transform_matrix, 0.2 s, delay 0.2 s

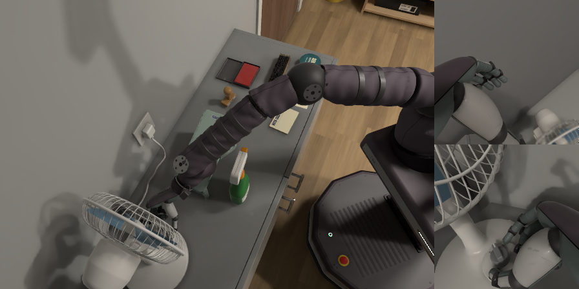R 859 -166 49, 34 68 -65, 90 -44 0, 27, tips 15 11 139, 15 72 140, 7 35 80, -9 32 70, -22 32 62. L 588 184 347, 70 -70 -13, -71 -69 -10, 114, tips 15 24 137, 21 -109 141, 4 -109 140, -13 -110 136, -28 -111 118. Camera 689 104 1006, -8 -46 -89, -94 32 -8
right matrix: 0.287 0.896 0.338 0.859 0.579 -0.444 0.684 -0.166 0.763 0.000 -0.646 0.049; gripper: 0.027; thumb: 0.015 0.011 0.139; index: 0.015 0.072 0.140; middle: 0.007 0.035 0.080; ring: -0.009 0.032 0.070; little: -0.022 0.032 0.062
left matrix: 0.018 -0.713 0.700 0.588 -0.164 -0.693 -0.702 0.184 0.986 -0.102 -0.129 0.347; gripper: 0.114; thumb: 0.015 0.024 0.137; index: 0.021 -0.109 0.141; middle: 0.004 -0.109 0.140; ring: -0.013 -0.110 0.136; little: -0.028 -0.111 0.118

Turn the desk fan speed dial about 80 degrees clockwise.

right matrix: 0.096 0.991 0.089 0.860 0.704 -0.131 0.698 -0.166 0.704 -0.004 -0.710 0.049; index: 0.015 0.073 0.140; middle: 0.007 0.035 0.079; ring: -0.009 0.032 0.069; little: -0.022 0.031 0.062
left matrix: 0.017 -0.713 0.701 0.588 -0.164 -0.693 -0.702 0.184 0.986 -0.103 -0.129 0.347
